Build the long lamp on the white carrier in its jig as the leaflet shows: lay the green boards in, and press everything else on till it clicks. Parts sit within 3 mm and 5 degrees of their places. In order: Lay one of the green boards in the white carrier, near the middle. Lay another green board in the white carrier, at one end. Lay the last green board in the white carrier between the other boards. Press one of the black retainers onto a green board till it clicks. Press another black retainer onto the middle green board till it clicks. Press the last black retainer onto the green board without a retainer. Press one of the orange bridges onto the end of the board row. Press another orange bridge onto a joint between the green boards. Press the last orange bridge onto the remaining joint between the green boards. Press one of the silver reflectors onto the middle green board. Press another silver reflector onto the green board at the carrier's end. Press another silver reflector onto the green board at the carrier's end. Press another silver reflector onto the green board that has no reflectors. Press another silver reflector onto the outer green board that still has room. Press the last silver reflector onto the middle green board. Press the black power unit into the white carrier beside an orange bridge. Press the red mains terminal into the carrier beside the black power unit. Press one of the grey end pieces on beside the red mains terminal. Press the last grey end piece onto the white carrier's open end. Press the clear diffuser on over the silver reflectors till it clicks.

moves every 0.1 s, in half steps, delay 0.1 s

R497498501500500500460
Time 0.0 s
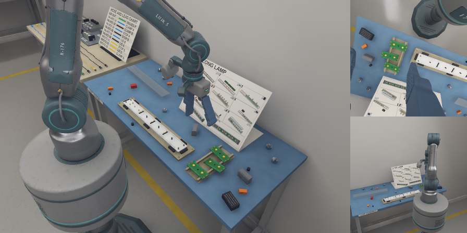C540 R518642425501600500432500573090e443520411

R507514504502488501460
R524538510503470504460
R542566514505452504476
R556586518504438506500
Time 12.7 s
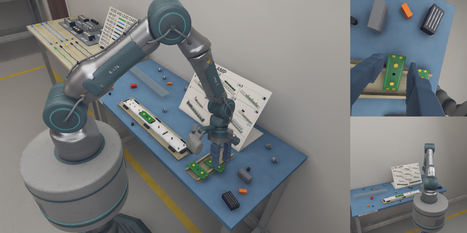C540 R545699413500596471419483444048e497556423

hold
R498512499500496500500
R498524499500492500500
R497528501500494500500
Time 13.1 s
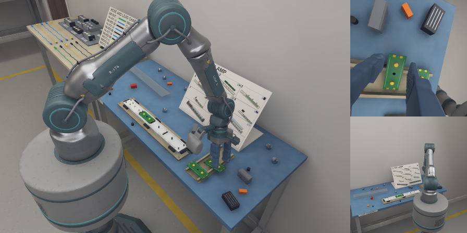C540 R545700413500596471420483443048e497557423

R496524500
R497516501501498498500
R499508502
R499504502500500500500
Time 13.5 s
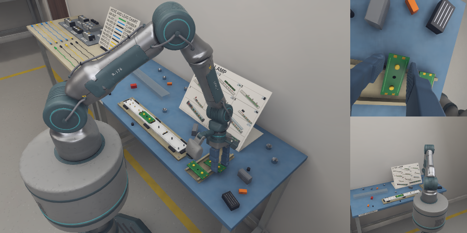C540 R545706414501596471421483441047e500560423

R499504502
R497504501499500502460
R497504501499500502460
R497504501497500501460
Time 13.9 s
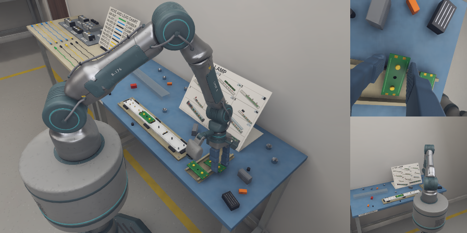C540 R546706414502596472421484441046e500560423

hold
R495502497500500500463
hold
hold
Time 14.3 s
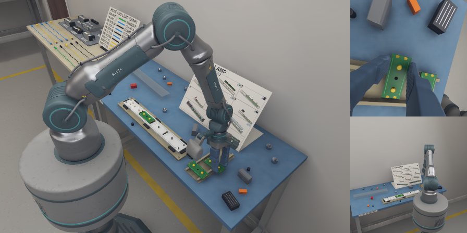C540 R546706414502596472421484441037e500561423

hold
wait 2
R496492498
R495482497
R496468500
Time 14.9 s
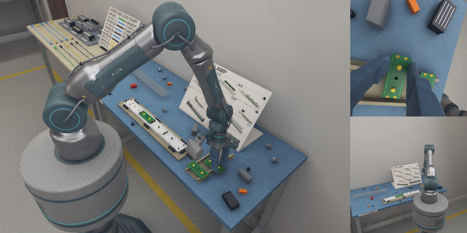C540 R546706414502596472421484441037e500560423

R494460504
R480460515501500503500
R461468530503500504500
R438476550506500505500
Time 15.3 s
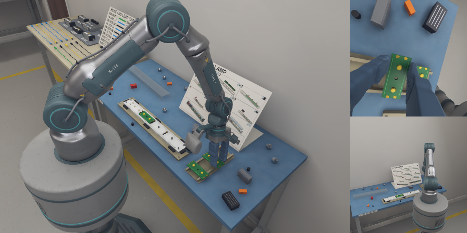C540 R543698416501596472421483440037e496555423

R423482562510500507500
R416488568511500510500
R413492569511500510500
R413496569511500510500
